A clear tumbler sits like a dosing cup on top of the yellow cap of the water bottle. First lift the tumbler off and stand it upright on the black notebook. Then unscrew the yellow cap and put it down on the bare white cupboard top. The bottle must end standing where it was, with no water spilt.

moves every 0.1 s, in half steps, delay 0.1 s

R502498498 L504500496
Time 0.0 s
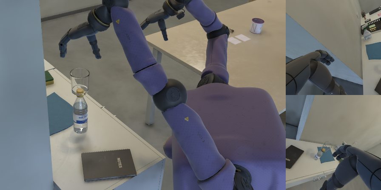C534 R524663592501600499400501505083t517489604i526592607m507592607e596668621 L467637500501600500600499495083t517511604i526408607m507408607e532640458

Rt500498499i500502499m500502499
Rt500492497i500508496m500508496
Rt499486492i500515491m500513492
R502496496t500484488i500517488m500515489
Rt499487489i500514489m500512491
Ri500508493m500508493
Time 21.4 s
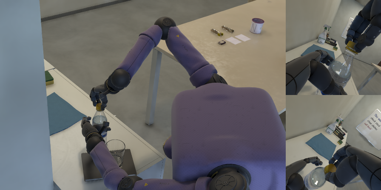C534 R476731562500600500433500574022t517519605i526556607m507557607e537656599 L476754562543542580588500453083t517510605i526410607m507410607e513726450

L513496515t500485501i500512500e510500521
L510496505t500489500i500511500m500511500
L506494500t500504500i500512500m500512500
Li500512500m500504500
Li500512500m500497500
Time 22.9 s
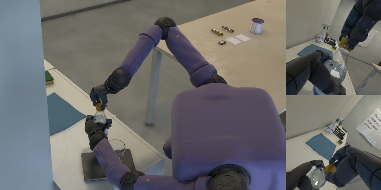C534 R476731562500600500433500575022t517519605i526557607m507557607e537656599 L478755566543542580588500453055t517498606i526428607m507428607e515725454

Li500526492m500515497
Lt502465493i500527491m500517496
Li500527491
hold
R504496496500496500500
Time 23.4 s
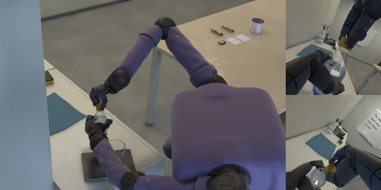C534 R476731562500600500433500575022t517519605i526557607m507557607e537656599 L478755566542542580588501453049t518493606i526429607m507429607e515725454

R504496496500490500500
R504496498500484500500
R502496498502478500500
R502496496502474500500
R504496496500472500500 Lt500467494
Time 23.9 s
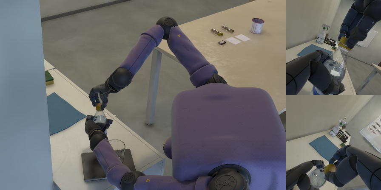C534 R476731562500600500423500563022t520520605i526557607m507557607e540657602 L478755566542542581589501454049t518493606i526429606m507429606e515725454

R504496496500470500500
R504496496500470500500t496534486i500474486
R502496496500472500500
R502496496500470500500
R504496496500470500500t492533486
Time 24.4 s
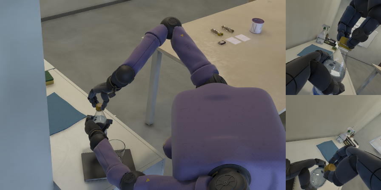C534 R476731561500600500411500545021t523520605i526557607m507557607e544658606 L478755566541542581589501454049t518494606i526430606m507430606e515725454

R504496496500470500500
R504498496502470500500
R504498496502470500500
R504498496500468500500t490533485i500474485e515520517
R504498496500468500500
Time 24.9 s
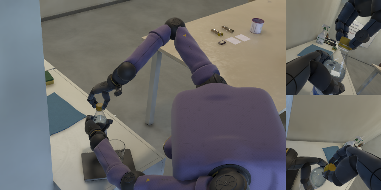C534 R476731561500600500402500518021t522520605i526557607m507557607e549662611 L478755566541542581589501454049t518494606i526430606m507430606e515725454

R504498498500470500500
R502498498500472498500t495534486m500487495
R502498498500472498500 Lt500467494i500526492m500514497
R502498498500472500500
R504498498500474500500
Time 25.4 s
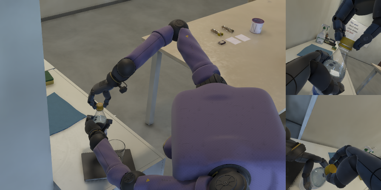C534 R476730561500600500400500494022t513519605i526557607m507557607e552664613 L478755566542542580588501453049t517493606i526430606m507429606e515725454

R504498498500478500500
R502498498500486500500
R502498498502494500500t501534486
hold
hold
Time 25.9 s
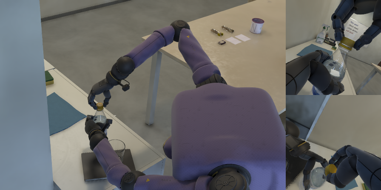C534 R476730561499600500402500480022t513519605i526557607m507557607e554665615 L478755566542542580588501453049t517493606i526429606m507429606e515725454

R504500498500484498500
R504500498500466498500t502535486
R504500498500454498500
R504500498500446498500e497524508
R502502498500444500500e491538509
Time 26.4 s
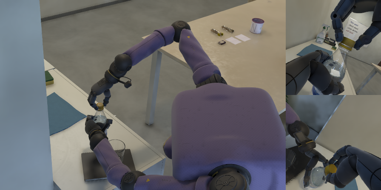C534 R476730561500600500411500455022t514519605i526556607m507556607e555666615 L478755566542542580588501453049t517493606i526429606m507429606e515725454

R504502498500442500500
R504502500502440498500t503535486
R504502500502436498500
R504502498500432498500
R504502498500424498500
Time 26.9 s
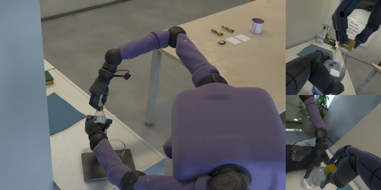C534 R476730561499600500448500415022t516518605i526556606m507556606e551673616 L478755566542542580588500453049t517493606i526429606m507429606e515725454

R504502498502416498500
R502502500502410498500e433500455
R502502500502406498500
R502500500502404498500
R502500500502402498500t501535487i500476487m500489496
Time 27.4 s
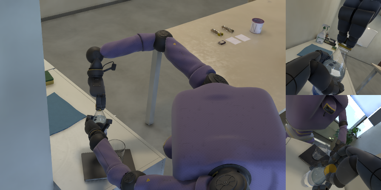C534 R476730561499600500526500404022t516518605i526556606m507556606e537675608 L478755566542542580588500453048t517493606i526429606m507429606e515725454

R502502498502414498500t500517496i500488495m500495499
R502502498502434498500t500499500i500501500m500501500
R502500500504460498500t500498500i500503500m500503500
R504498500504482500500t499496500i500504500m500504500
R504496498t499491499i500512500m500512500
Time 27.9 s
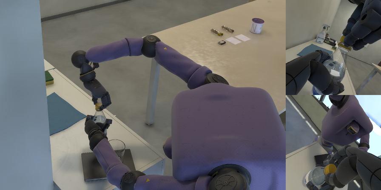C534 R476730561500600500576500435027t517516606i526559606m507559606e525676596 L478755566542542580588500453048t517493606i526429606m507429606e515725454

R504490498i500510500m500513500
R504490498500512500500t500497500m500508500
R504494498500532500500t500501501m500502500
R504498498500556502500
R504498496500578502500t500502500
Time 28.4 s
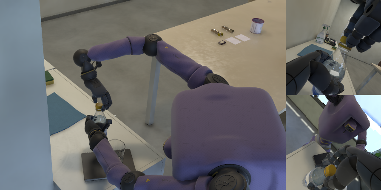C534 R476730561500600500560500420044t516510606i526569606m507569606e529675600 L478755566542542580588500453048t517493605i526429606m507429606e515725454

R502496496500592502500
R502498498498598502500
R502498498498596502500
R502496496498594502500
R502496494498588502500
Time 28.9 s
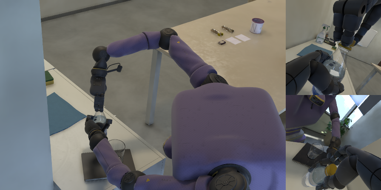C534 R476730561500600500484500401043t516511605i526569606m507569606e543674611 L478755566542542580588500453048t517493605i526429606m507429606e515725454

R502496496498578500500
R502496496500570500500
R502496496500564502500
R502496496498556502500e513452487
R502496498498550500500
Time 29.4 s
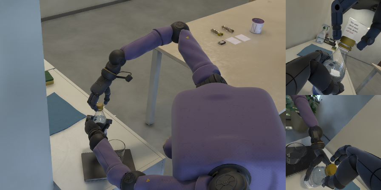C534 R476729561499600500426500433043t516511605i526569606m507569606e554667615 L478755566542542580588500453048t517493605i526429606m507429606e515725454

R500496498500550500500
R500496498500550500500
R502496496500548500500e492464475
R502496496500548500500e490496493
R500496498500548502500e489518507
